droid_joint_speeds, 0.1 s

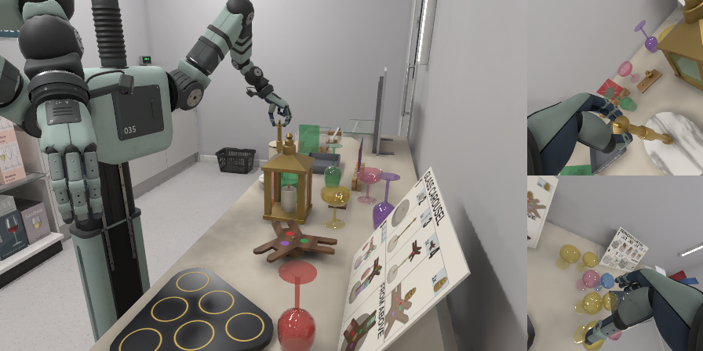R joints 157 50 37 110 73 -1 -13, 486 -363 350, 0 0 -100, 87 -50 0, 81, tips 13 -10 103, 18 89 104, 3 90 105, -11 90 102. L joints 154 28 -98 122 -64 -6 -48, 210 563 254, 0 1 -100, -93 -38 0, 28, tips 13 -19 104, 20 -59 105, 5 -59 105, -8 -36 47. Torso joints 815. Base. Camera 882 -578 513, -52 79 -33, 84 54 -1

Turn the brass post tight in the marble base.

[0.00, 0.00, 0.00, 0.00, 0.00, 0.00, 0.00, 0.00, 0.000, 0.000, 0.000, 0.000, 0.000, 0.000, 0.000, 0.000, 0.000, 0.000, 0.000, 0.000, 0.19, 0.53, 0.07, -0.99, -0.55, -1.14, -0.93, 0.84, 0.000, 0.000, 0.000, 0.000, 0.000, 0.000, 0.000, 0.000, 0.000, 0.000, 0.000, 0.000, 0.000, 0.000, 0.000, 0.00]
